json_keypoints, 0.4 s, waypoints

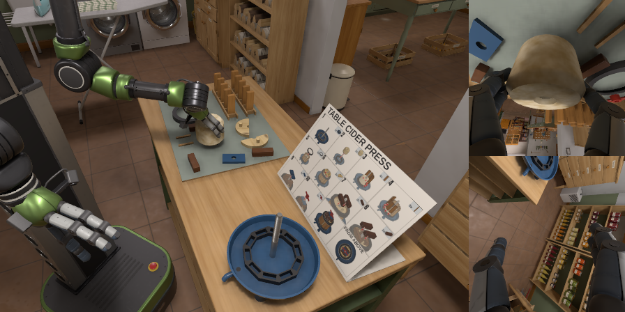R 459 -169 288, 76 10 -64, 63 9 77, 126, tips 0 -75 146, 12 74 147, -12 74 147. L 288 457 94, 12 45 -88, -97 25 0, 98, tips 0 57 146, 12 -58 147, -12 -57 147. Base. Camera 818 -306 773, -36 65 -67, 87 49 1
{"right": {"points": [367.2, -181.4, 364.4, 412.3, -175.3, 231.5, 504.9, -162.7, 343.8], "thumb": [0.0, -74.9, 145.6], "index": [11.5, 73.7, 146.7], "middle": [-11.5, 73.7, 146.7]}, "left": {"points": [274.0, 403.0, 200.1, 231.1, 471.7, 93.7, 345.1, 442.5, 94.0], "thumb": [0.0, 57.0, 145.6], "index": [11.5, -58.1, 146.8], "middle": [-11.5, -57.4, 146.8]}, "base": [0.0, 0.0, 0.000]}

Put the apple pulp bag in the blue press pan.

{"right": {"points": [366.3, -182.1, 364.4, 411.6, -175.9, 231.6, 504.0, -163.4, 344.0], "thumb": [0.0, -74.8, 145.6], "index": [11.5, 73.6, 146.8], "middle": [-11.5, 73.6, 146.8]}, "left": {"points": [364.5, 319.0, 280.9, 358.8, 395.2, 175.1, 439.4, 331.2, 174.7], "thumb": [0.0, 17.0, 141.7], "index": [11.5, -25.1, 145.8], "middle": [-11.5, -24.3, 145.8]}, "base": [-0.2, 0.1, 0.000]}
